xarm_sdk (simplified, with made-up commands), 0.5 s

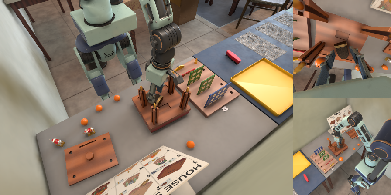R 469 28 78, -8 -5 -100, 44 -90 1, 58. Base. Camera 804 -210 629, -50 29 -81, 54 84 -4
arm.set_servo_cartesian([468.7, 28.0, 77.5, 179.7, 5.5, 26.4])
arm.set_gripper_position(359)
base.move(0.0, 0.0, 0.0)

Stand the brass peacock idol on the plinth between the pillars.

arm.set_servo_cartesian([468.7, 27.9, 58.1, 179.6, 5.5, 26.4])
